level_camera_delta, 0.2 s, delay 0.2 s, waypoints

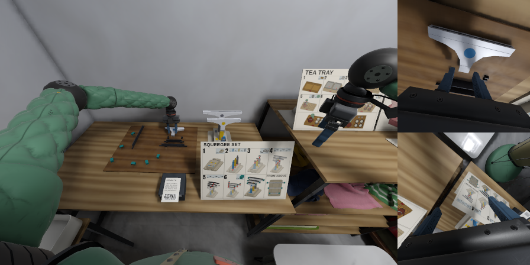R 420 314 334, -1 100 0, -66 0 -75, 110. L -192 653 712, -1 94 -34, 100 0 -2, 41. Base. Camera 698, 0 68 73, 100 0 0

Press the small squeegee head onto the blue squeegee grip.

R500500501500499500500 L500518501501500500500 B500500500
